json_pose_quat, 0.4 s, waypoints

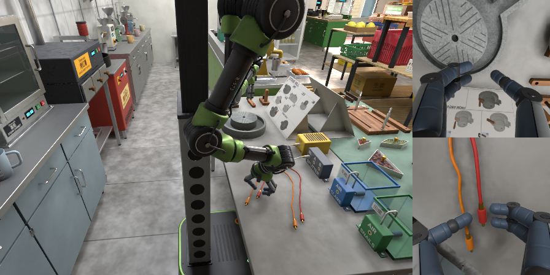R 153 -134 23, 6 10 -99, 84 -55 0, 25, tips 0 -22 129, 12 20 131, -12 21 130. L 263 545 192, 0 0 -100, 0 100 0, 29, tips 0 24 145, 12 -22 147, -12 -22 147. Base. Camera -150 -876 764, 8 85 -52, 100 -10 -1
{"right": {"position": [0.153, -0.134, 0.023], "rotation": [0.030, -0.879, -0.474, -0.053], "gripper": 0.025, "thumb": [0.000, -0.022, 0.129], "index": [0.012, 0.020, 0.131], "middle": [-0.012, 0.021, 0.130]}, "left": {"position": [0.263, 0.545, 0.192], "rotation": [0.001, 0.000, -1.000, 0.001], "gripper": 0.029, "thumb": [0.000, 0.024, 0.145], "index": [0.012, -0.022, 0.147], "middle": [-0.012, -0.022, 0.147]}, "base": [0.000, 0.000, 0.000]}

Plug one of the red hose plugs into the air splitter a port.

{"right": {"position": [0.154, -0.134, 0.001], "rotation": [0.026, -0.879, -0.474, -0.051], "thumb": [0.000, -0.022, 0.130], "middle": [-0.012, 0.021, 0.131]}}
